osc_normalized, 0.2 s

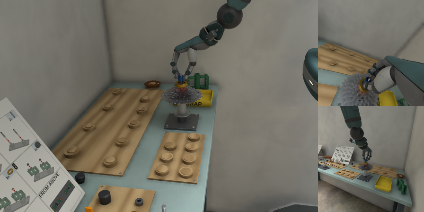R 526 -1 172, 17 22 -96, 93 -36 9, 12, tips 15 33 125, 24 60 126, 6 60 125. Base. Camera 367 951 533, 22 -87 -44, -97 -22 -5

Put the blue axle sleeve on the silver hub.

[-0.004, -0.002, -0.007, 0.000, 0.000, 0.000, 1.00, 0.000, 0.000, 0.000, 0.000, 0.000, 0.000, 0.000, 0.000, 0.000, 0.000, 0.000, 0.000]
